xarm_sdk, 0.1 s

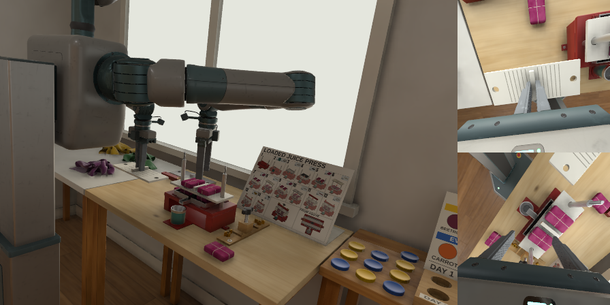R 421 -181 203, 0 0 -100, 86 50 0, 102. L 376 133 141, 0 0 -100, 0 -100 0, 11. Base. Camera -418 -927 542, 78 59 -22, 62 -77 11
right.set_servo_cartesian([420.6, -180.8, 202.6, 179.8, 0.2, 120.2])
right.set_gripper_position(676)
left.set_servo_cartesian([376.3, 132.9, 141.0, -179.8, 0.1, -0.2])
left.set_gripper_position(76)
base.move(0.0, 0.0, 0.0)

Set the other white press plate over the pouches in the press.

right.set_servo_cartesian([406.7, -221.4, 196.8, 180.2, 0.4, 132.2])
left.set_servo_cartesian([376.7, 75.8, 184.3, -180.0, 0.1, -0.3])
left.set_gripper_position(3)
base.move(-0.1, 0.0, 0.0)
